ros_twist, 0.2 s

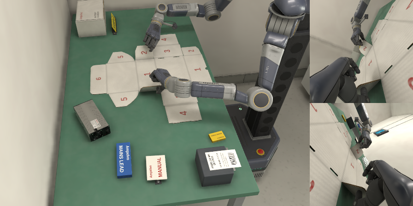R 558 -149 50, 51 33 -79, 1 92 39, 25, tips 17 19 106, 17 75 108, 6 43 74, -10 40 66, -21 39 60. L 561 110 50, 49 -35 -80, 1 92 -39, 25, tips 17 -19 107, 17 -74 107, 6 -44 74, -10 -40 66, -21 -39 60. Base. Camera 705 1146 1019, -9 -68 -72, -99 15 -1

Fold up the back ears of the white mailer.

right_twist: {linear: {x: 0.003, y: 0.143, z: 0.017}, angular: {x: 0.00, y: 0.00, z: 0.00}}
right_gripper: {position: 0.025}
right_thumb: {thumb_x: 0.000, thumb_y: 0.000, thumb_z: 0.000}
right_index: {index_x: 0.000, index_y: 0.000, index_z: 0.000}
right_middle: {middle_x: 0.000, middle_y: 0.000, middle_z: 0.000}
right_ring: {ring_x: 0.000, ring_y: 0.000, ring_z: 0.000}
right_little: {little_x: 0.000, little_y: 0.000, little_z: 0.000}
left_twist: {linear: {x: -0.003, y: -0.145, z: 0.017}, angular: {x: -0.01, y: -0.02, z: 0.00}}
left_gripper: {position: 0.025}
left_thumb: {thumb_x: 0.000, thumb_y: 0.000, thumb_z: 0.000}
left_index: {index_x: 0.000, index_y: 0.000, index_z: 0.000}
left_middle: {middle_x: 0.000, middle_y: 0.000, middle_z: 0.000}
left_ring: {ring_x: 0.000, ring_y: 0.000, ring_z: 0.000}
left_little: {little_x: 0.000, little_y: 0.000, little_z: 0.000}
cmd_vel: {linear: {x: 0.000, y: 0.000}, angular: {z: 0.00}}
